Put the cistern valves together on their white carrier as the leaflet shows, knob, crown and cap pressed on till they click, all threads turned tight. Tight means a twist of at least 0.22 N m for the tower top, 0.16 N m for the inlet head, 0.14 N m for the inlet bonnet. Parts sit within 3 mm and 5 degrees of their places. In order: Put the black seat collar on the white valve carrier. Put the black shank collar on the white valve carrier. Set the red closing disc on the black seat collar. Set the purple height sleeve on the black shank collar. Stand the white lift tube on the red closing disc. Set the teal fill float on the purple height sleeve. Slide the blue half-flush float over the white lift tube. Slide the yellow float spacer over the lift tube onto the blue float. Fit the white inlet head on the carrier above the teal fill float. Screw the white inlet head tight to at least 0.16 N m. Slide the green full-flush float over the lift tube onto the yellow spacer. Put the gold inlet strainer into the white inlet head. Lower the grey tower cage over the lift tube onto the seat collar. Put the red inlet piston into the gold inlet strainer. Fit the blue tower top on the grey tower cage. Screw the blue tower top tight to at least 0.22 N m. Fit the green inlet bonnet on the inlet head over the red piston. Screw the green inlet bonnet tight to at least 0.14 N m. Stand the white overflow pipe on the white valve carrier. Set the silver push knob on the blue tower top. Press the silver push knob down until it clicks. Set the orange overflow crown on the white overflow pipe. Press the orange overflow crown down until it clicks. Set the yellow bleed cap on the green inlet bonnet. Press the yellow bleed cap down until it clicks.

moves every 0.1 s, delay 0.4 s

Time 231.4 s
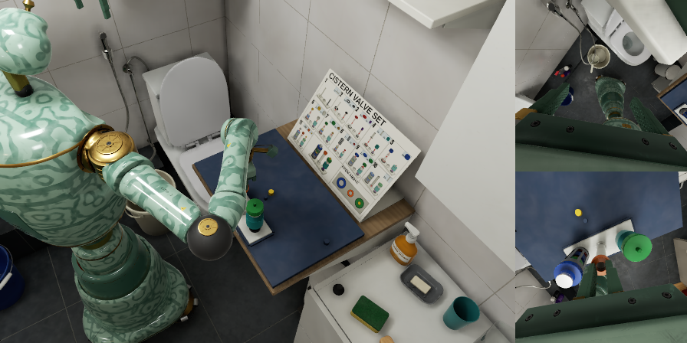C552 R486740421501600500533500406017e472686351 L362685558501600501586500449110e297645529

hold
R501517499
hold
R503501500500500500500
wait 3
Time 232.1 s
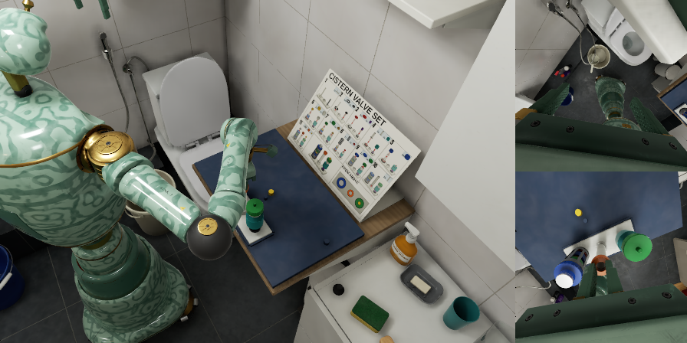C552 R486740421502600500533499406017e472686351 L362685558501600501586500449110e297645529

hold
hold
R502496501500499500500 L501501500
R504491503500498500500
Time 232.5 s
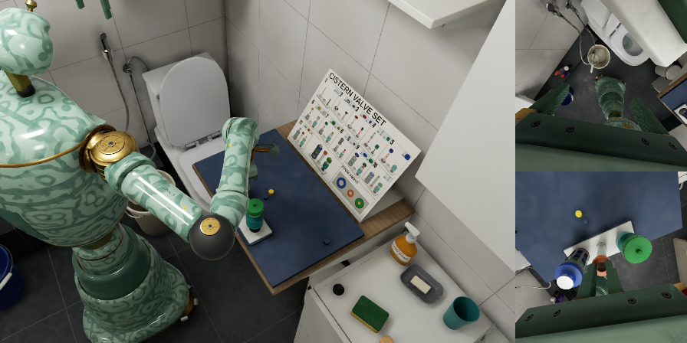C552 R487740421501600500533500406017e472686351 L363685558500600501586500449110e297645529

R510492509500496500500
R518498516500494500508
R527509522500492500500
R531519526500490500510
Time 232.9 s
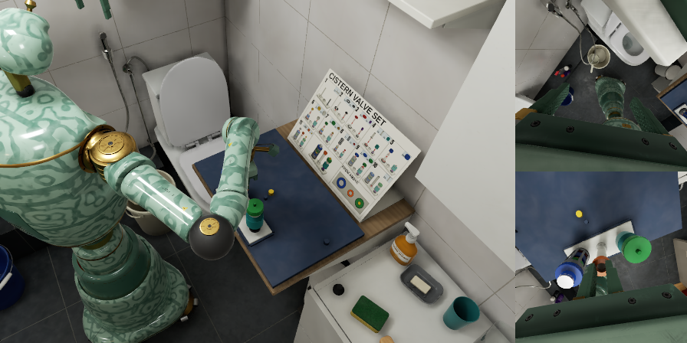C552 R487739422501600500534500406017e472686351 L363685558500600501586500449110e297645529

R530527526500489500500
R527533523500489500500
R522539519500489500500
R517543514500489499500
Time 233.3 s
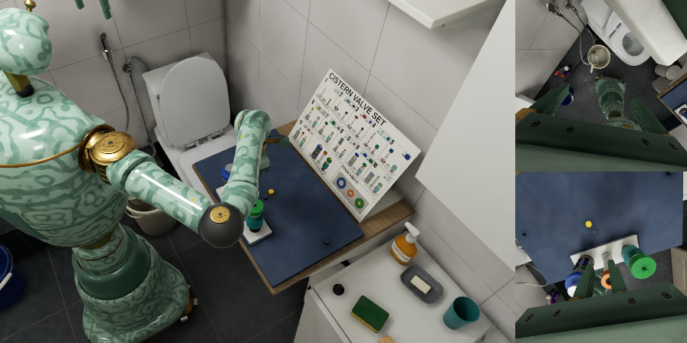C552 R496741429501600500543500410032e477685357 L363685558500600501586500449110e297645529

R511543508501491499500
R505538504501493499500
R501528501
R499518500
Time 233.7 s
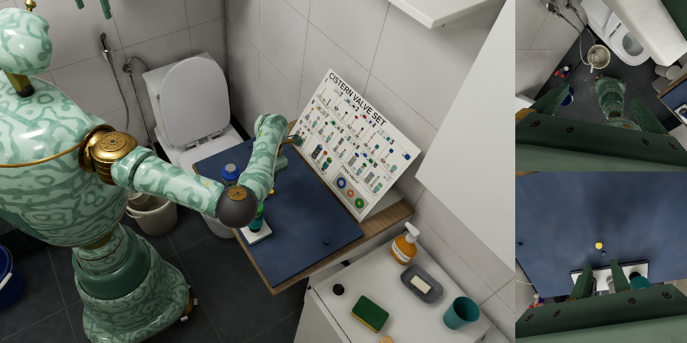C552 R507755437500600499557499418032e484687370 L363685558500600501586500449110e297645529

R500508499
hold
hold
hold
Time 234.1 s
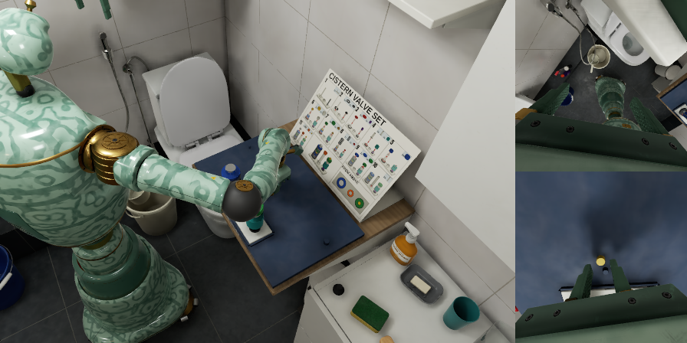C552 R509769439501600499564499423032e487690375 L363685558500600501586500449110e297645529

R499507500
R499513500
R499514500
R499509500
R499505500
